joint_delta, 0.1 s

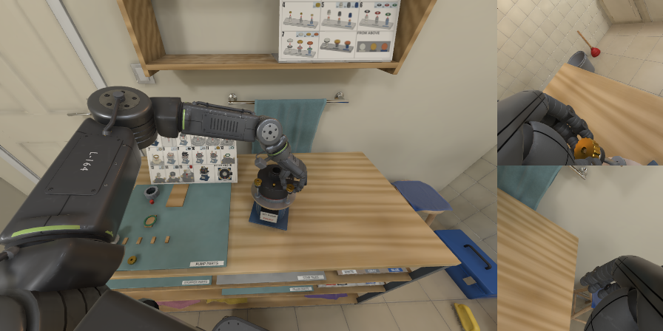R joints 27 105 -4 120 97 -71 29, 419 -384 383, 0 0 -100, 100 0 0, 81, tips 13 -10 103, 18 89 104, 3 90 105, -11 90 102, -24 88 86. L joints 107 30 -111 97 123 -45 -35, 491 7 225, 1 3 -100, -4 100 3, 15, tips 15 -25 104, 21 -53 105, 5 -52 104, -8 -34 50, -17 -33 45. Torso joints 719. Base. Head 18 42. Camera 133 26 616, 71 23 -67, 31 -95 0

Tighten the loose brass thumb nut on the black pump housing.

R500500499500500500500500 L404431607322608232094485t498486495i498508498m500505499r499500499l500499498 B500500500
